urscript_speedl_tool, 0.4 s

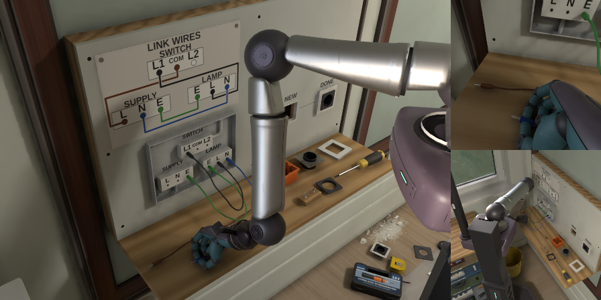R -65 802 665, -44 87 -22, -44 0 90, 0, tips 18 36 106, 21 55 108, 6 44 69, -10 40 62, -21 40 56. Base. Camera 802, 0 57 82, 100 0 0

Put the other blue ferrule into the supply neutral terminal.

speedl(in_tool([0.025, -0.001, -0.041, 0.00, 0.00, 0.00]), a=5)
rq_move(255)
set_thumb([-0.002, -0.016, 0.011])
set_index([-0.002, 0.017, 0.013])
set_middle([0.000, 0.000, -0.007])
set_ring([0.001, 0.002, -0.011])
set_little([-0.003, 0.002, -0.007])
set_base([0.000, 0.000, 0.000])
